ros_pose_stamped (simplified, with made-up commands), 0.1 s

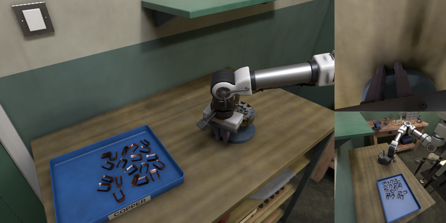R 681 -10 20, 10 -13 -99, 80 61 0, 17. Base. Camera 202 284 522, 79 -18 -58, -26 -97 -5
pose: {position: {x: 0.6815, y: -0.0099, z: 0.0197}, orientation: {x: 0.442, y: 0.893, z: -0.039, w: 0.073}}
gripper: {position: 0.0166}
base: {forward: 0.0000, left: 0.0000, turn_left: 0.000}

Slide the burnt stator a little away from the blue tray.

pose: {position: {x: 0.6894, y: -0.0200, z: 0.0198}, orientation: {x: 0.443, y: 0.893, z: -0.039, w: 0.075}}
gripper: {position: 0.0165}
base: {forward: -0.0001, left: 0.0002, turn_left: 0.001}
